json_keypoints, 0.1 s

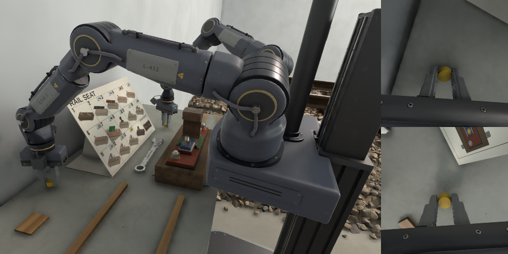R 531 -308 29, 1 0 -100, 97 -26 1, 22. L 628 282 29, 1 0 -100, -87 -50 -1, 22. Base. Camera 28 649 514, 32 -85 -42, -92 -39 8
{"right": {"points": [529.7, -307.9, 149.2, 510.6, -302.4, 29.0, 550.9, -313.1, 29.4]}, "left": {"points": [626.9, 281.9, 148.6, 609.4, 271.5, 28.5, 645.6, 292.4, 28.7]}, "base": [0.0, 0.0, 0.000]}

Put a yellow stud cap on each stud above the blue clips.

{"right": {"points": [523.5, -303.2, 176.1, 513.9, -300.0, 56.1, 533.5, -305.1, 56.1]}, "left": {"points": [617.5, 273.2, 177.1, 609.3, 268.1, 57.0, 626.9, 278.3, 57.1]}, "base": [-0.1, -0.1, 0.000]}
